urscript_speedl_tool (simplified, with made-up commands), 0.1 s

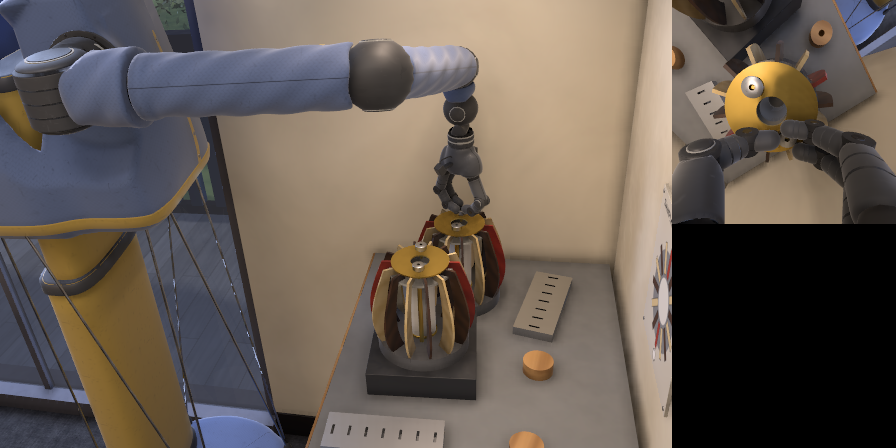R 221 845 1452, 0 100 0, -61 0 79, 7, tips 0 -16 158, 15 5 158, -15 21 161. Base. Camera 1071, -5 51 86, 100 10 0

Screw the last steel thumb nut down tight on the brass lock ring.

speedl(in_tool([0.009, 0.004, 0.000, 0.00, 0.00, 1.79]), a=5)
rq_move(255)
set_thumb([0.000, 0.000, 0.000])
set_index([0.000, 0.000, 0.000])
set_middle([0.000, 0.000, 0.000])
set_base([0.000, 0.000, 0.00])
